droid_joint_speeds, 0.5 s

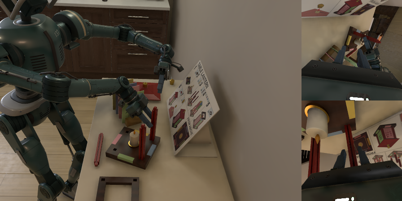R joints 91 -3 -112 78 -133 62 -88, 572 98 131, 69 10 -72, -15 99 0, 36. L joints 48 66 -51 84 -55 66 19, 509 297 169, 23 -77 -59, 19 -56 81, 36. Torso joints 415. Base. Camera 981 -742 895, -37 73 -57, 88 48 5

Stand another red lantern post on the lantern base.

[0.16, 0.27, 0.19, 0.49, 0.20, 0.15, 0.16, 0.67, 0.00, 0.00, 0.00, 0.00, 0.00, 0.00, 0.00, 0.67, 0.000, 0.000, 0.000, 0.000]
